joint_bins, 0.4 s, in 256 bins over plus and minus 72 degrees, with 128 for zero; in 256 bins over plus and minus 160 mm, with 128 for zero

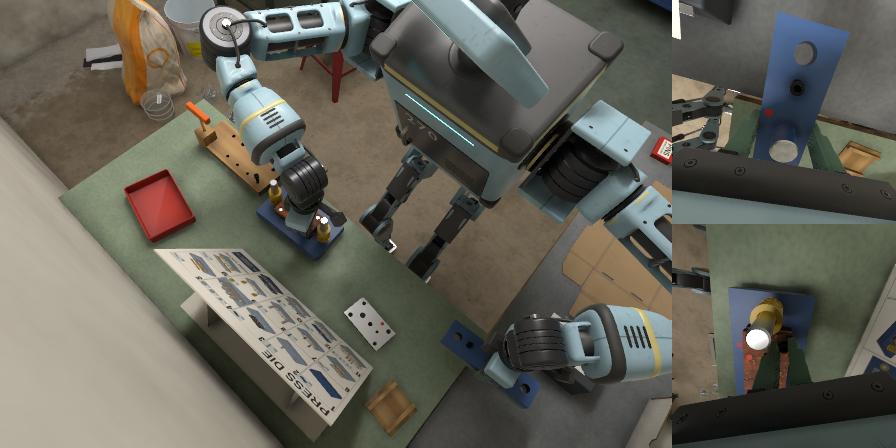R joints 125 28 -113 115 -89 71 148, 420 -101 71, -1 -1 -100, 90 44 -1, 12. L joints 128 84 -113 129 -95 81 -38, 360 387 86, 1 0 -100, 99 11 1, 56. Torso joints 426. Base. Camera 690 226 938, -34 -29 -89, -72 70 4

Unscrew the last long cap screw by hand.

127 129 129 128 128 128 38 19 128 128 128 128 128 128 128 106 128 128 128 128
